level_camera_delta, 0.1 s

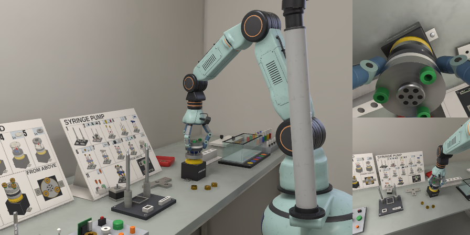R 75 306 1421, 0 100 1, -100 0 -1, 64, tips 0 -40 146, 35 20 146, -34 20 146. Base. Camera 1340, 0 13 99, 100 -1 0

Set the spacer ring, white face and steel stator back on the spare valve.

R500504500500500500485t500515496i481489494m520490494 B500500500
